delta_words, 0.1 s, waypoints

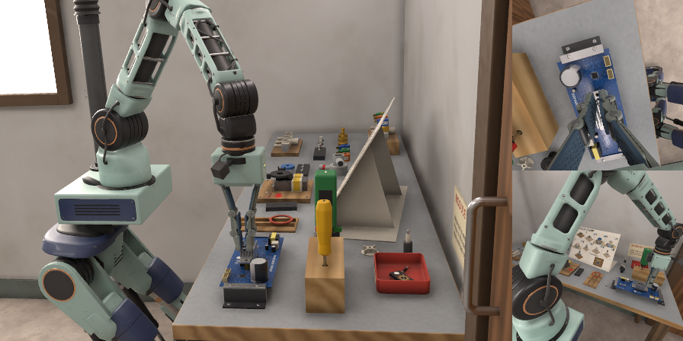R -47 459 1106, 0 100 -1, -99 0 14, 8. Base. Camera 556, -1 28 96, 100 5 0

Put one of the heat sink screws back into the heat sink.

R down 12 near 2 tipaway 0 close 2 B500500500
